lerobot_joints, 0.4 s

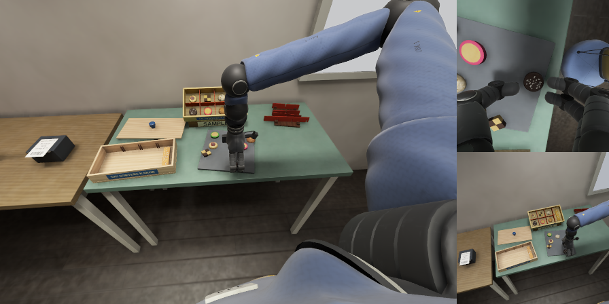R joints 111 50 -119 130 -72 2 6, 578 -274 42, 0 -1 -100, -94 34 0, 46, tips 0 -35 159, 15 33 160, -15 33 160. Torso joints 634. Base. Camera 129 -40 630, 63 -29 -72, -42 -91 0
{"j1.pos": 110.5, "j2.pos": 50.5, "j3.pos": -119.4, "j4.pos": 129.6, "j5.pos": -72.5, "j6.pos": 1.5, "j7.pos": 6.0, "grip.pos": 30, "thumb_x.pos": 0.0, "thumb_y.pos": -34.9, "thumb_z.pos": 158.9, "index_x.pos": 15.2, "index_y.pos": 33.2, "index_z.pos": 160.3, "middle_x.pos": -15.2, "middle_y.pos": 33.3, "middle_z.pos": 160.3, "t1.pos": 633.8, "forward.pos": 0.0, "left.pos": 0.0, "turn_left.pos": 0.0}

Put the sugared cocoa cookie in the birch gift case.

{"j1.pos": 107.9, "j2.pos": 50.5, "j3.pos": -120.0, "j4.pos": 128.9, "j5.pos": -71.3, "j6.pos": -1.2, "j7.pos": 5.2, "grip.pos": 30, "thumb_x.pos": 0.0, "thumb_y.pos": -34.9, "thumb_z.pos": 158.8, "index_x.pos": 15.2, "index_y.pos": 33.5, "index_z.pos": 160.7, "middle_x.pos": -15.2, "middle_y.pos": 33.6, "middle_z.pos": 160.6, "t1.pos": 633.8, "forward.pos": 0.0, "left.pos": -0.1, "turn_left.pos": 0.0}
